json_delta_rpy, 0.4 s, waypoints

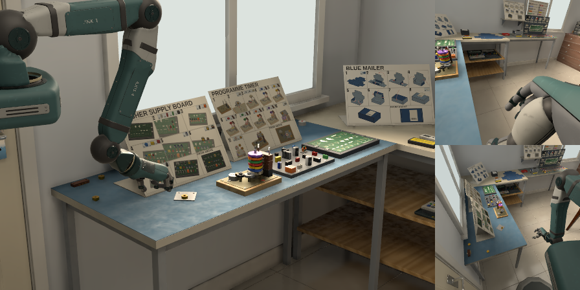R 425 129 959, 23 53 -82, 92 -40 0, 35, tips 15 12 124, 15 81 126, 6 44 74. Base. Camera -90 -1482 1625, 38 87 -31, 92 -40 -1

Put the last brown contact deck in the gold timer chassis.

{"arm": {"position": {"x": -0.2, "y": 0.1, "z": 0.1}, "rotation": {"roll": -0.1, "pitch": 0.0, "yaw": -0.1}, "thumb": {"thumb_x": 0.6, "thumb_y": -0.5, "thumb_z": 0.0}, "index": {"index_x": 0.0, "index_y": 0.1, "index_z": 0.0}, "middle": {"middle_x": 0.0, "middle_y": 0.0, "middle_z": 0.1}}, "base": {"forward": 24.5, "left": 3.2, "turn_left": 15.2}}
